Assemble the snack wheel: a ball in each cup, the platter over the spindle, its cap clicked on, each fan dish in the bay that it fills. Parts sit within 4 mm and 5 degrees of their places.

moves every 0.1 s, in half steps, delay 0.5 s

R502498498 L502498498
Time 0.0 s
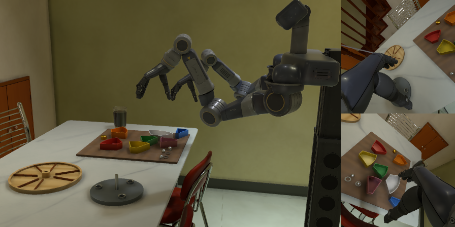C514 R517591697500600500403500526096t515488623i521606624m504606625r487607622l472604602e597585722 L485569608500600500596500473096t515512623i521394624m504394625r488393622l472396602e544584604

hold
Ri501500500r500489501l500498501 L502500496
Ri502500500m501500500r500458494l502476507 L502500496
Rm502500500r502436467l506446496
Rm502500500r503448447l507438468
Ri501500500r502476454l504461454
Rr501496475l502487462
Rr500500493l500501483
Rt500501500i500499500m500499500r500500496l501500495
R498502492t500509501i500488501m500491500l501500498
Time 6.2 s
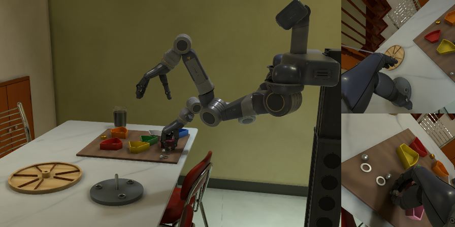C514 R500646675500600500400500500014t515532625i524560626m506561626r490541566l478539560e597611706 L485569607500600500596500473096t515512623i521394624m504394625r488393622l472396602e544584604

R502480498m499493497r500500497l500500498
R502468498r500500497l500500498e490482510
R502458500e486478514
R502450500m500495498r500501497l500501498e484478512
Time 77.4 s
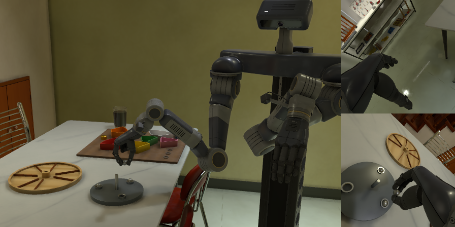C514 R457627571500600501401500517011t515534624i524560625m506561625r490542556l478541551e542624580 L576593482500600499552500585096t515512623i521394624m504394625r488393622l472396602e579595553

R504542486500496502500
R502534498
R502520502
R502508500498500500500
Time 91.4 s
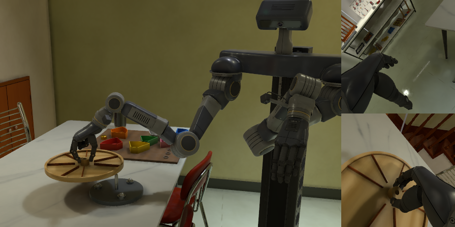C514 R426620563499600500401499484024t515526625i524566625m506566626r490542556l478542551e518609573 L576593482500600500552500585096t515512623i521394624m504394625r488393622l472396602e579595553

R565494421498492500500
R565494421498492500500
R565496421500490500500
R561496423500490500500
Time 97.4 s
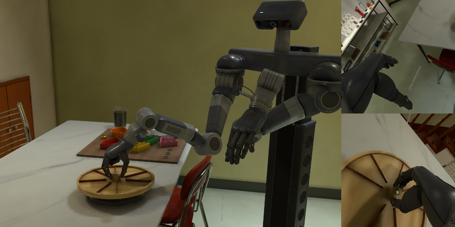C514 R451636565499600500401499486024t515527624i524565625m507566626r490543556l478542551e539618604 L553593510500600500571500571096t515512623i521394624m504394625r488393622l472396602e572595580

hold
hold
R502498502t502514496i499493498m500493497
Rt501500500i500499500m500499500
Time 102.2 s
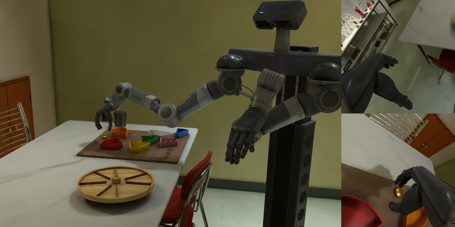C514 R414632708501600500412501547045t515517624i524576625m507576625r490540566l478539560e499596655 L553592510500600500571500571096t515512623i521394624m504394625r488393622l472396602e572595579

hold
hold
R502504496
R502510496
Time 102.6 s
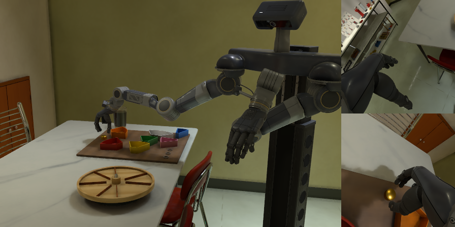C514 R412639717500600500413500550045t515517624i524576625m507576625r490540566l478539560e499595661 L553592510500600500571500571096t515512623i521394624m504394625r488393622l472396602e572595579

R504520496
R504526498
R504524500
R504514500
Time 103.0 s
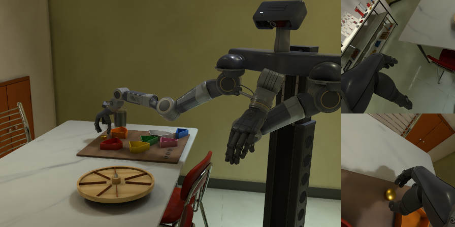C514 R412639716500600500414500550045t515517624i524576625m507576625r490540566l478539560e499595660 L554592510500600500571500571096t515512623i521394624m504394625r488393622l472396602e572595579

R502506500
hold
hold
R504496500
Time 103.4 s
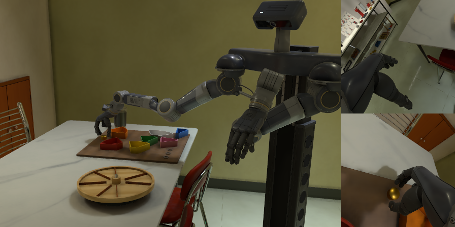C514 R412644716500600500413500550045t515517624i524576625m507576625r490540566l478539560e500597661 L553592510500600500571500571096t515512623i521394624m504394625r488393622l472396602e572595579

Rt500504500i500496500m500496500
Rt500505500i500495500
Rt500505500m500496500
Rt500504500i500495500m500496500
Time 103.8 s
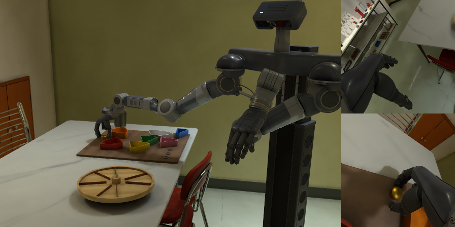C514 R412646716500600500413500550045t515517624i524576625m507576625r490540566l478539560e500597661 L553592510500600500571500571096t515512623i521394624m504394625r488393622l472396602e572595579

Rt500504500i500495500m500496500
Rt500504500i500495500m500496500
Rt500504500i500495500m500496500
Rt500499500i500495500m500496500
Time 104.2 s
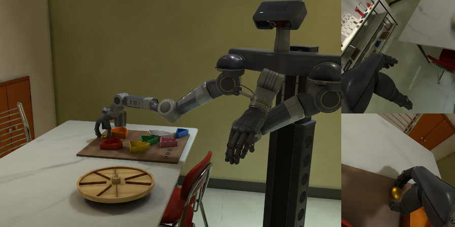C514 R412646716500600500413500550037t515520624i524573625m507573625r490540566l478539560e500597661 L553592510500600500571500571096t515512623i521394624m504394625r488393622l472396602e572595579

Rt500507498i500497499m500498499
Rt502521494i499492497m499493497r500500497l500501498
Rt503533489i498488496m499488495l501500497
Rt504533487i498485495m499486494r500500497l501501497
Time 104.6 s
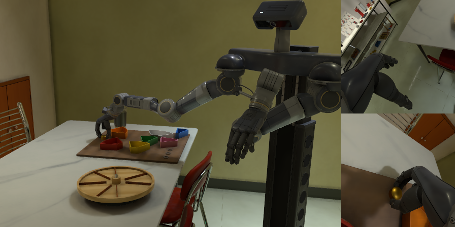C514 R412646716500600500413500550029t515524625i524568625m507569625r490540566l478539560e500597661 L553592510500600500571500571096t515512623i521394624m504394625r488393622l472396602e572595579

R504496500t504532488i498484495m499484494r500500497l501501497
R504492500t503531488i497483495r500500497
R504486500l500500498
R502474500r500500497l500500498
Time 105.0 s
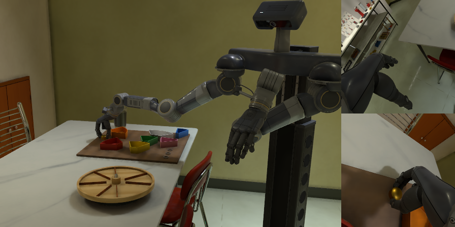C514 R412646716500600500413500550026t515526624i524566625m506567625r490540565l478539559e500597661 L553592510500600500571500571096t515512623i521394624m504394625r488393622l472396602e572595579

R502464500
R504460498i498483494r500501497l500501498
R504462500
R502470500
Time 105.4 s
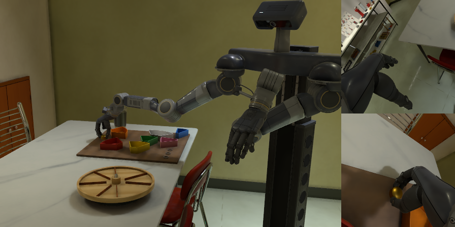C514 R412645716500600500413500550024t515527624i524566625m505567625r490540561l479540555e500597661 L553592510500600500571500571096t515512623i521394624m504394625r488393622l472396602e572595579

R502480500r500501499l500501498
hold
R504496500
Rr499501499
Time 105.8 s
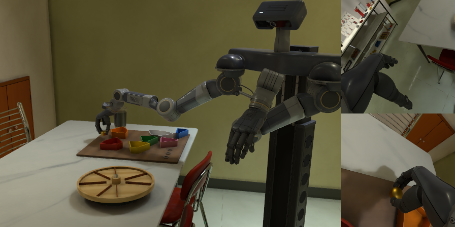C514 R412638716500600500413500550024t515527624i524565625m505567625r490541558l478541553e499595660 L553592510500600500571500571096t515512623i521394624m504394625r488393622l472396602e572595579

hold
R504498498e496496494
R506490490500498500500
R510478478
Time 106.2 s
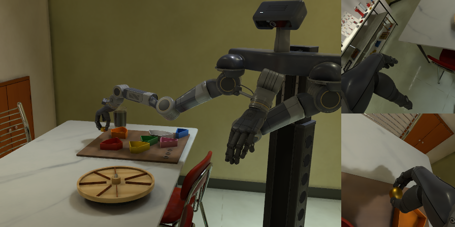C514 R412635716500600500413500550024t515527624i524565625m505567625r490542557l478542551e499594660 L553592510500600500571500571096t515512623i521394624m504394625r488393622l472396602e572595579

R515464458500494500500
R519456438500492500500
R525464420500490500500
R528480407500488500500
